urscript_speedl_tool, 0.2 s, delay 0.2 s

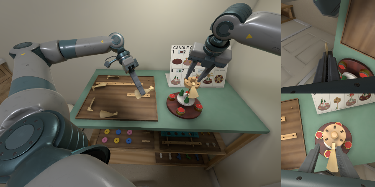R 251 313 446, 2 94 34, 94 10 -34, 45. L 8 378 412, 46 73 -50, -16 62 77, 2. Base. Head 40 43. Camera 567, 0 68 73, 100 0 0

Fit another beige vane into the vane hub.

speedl(in_tool([-0.087, -0.102, -0.058, 0.76, 0.40, 0.74]), a=5) # right
rq_move(166) # right
speedl(in_tool([-0.117, -0.058, 0.014, 0.48, -0.36, 0.00]), a=5) # left
rq_move(255) # left
set_base([0.000, 0.000, 0.00])
set_head([0.00, 0.00])
